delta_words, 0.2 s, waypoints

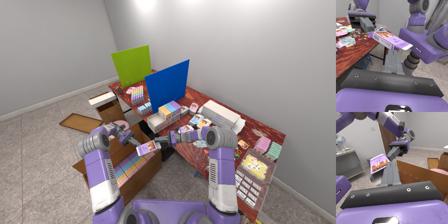R -74 645 397, -99 1 -10, -10 -1 99, 0. L -190 665 371, 87 19 -46, -47 2 -88, 0. Camera 894, 0 70 72, 100 0 0

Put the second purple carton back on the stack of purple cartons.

R left 1 tipaway 0 open 1 L left 1 near 1 tipaway 0
